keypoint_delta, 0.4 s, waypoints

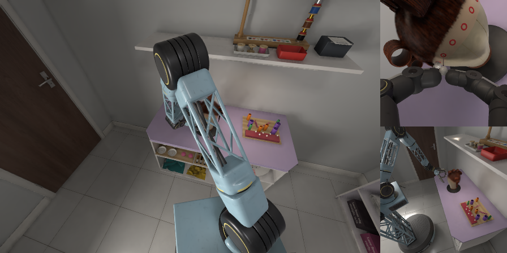R 51 726 760, 50 53 69, 29 65 -71, 4, tips 0 -15 158, 30 103 173, 0 12 161, -30 102 173. Base. Camera 939, 0 74 67, 100 0 0

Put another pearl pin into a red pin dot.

R508502505502502497499497503t500503498i500501499m500496498r500500500 B500500500
